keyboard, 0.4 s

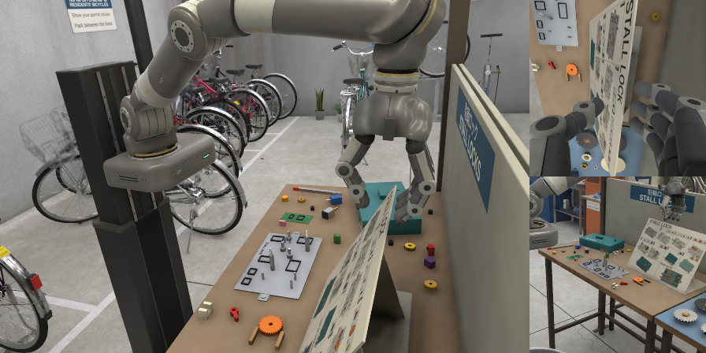R 164 289 564, -8 100 2, 94 8 -34, 39, tips 0 -32 176, 30 31 178, 0 30 178, -30 30 178. Base. Camera 599, -4 38 93, 99 10 0

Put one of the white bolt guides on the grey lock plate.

> a10 r5 w9
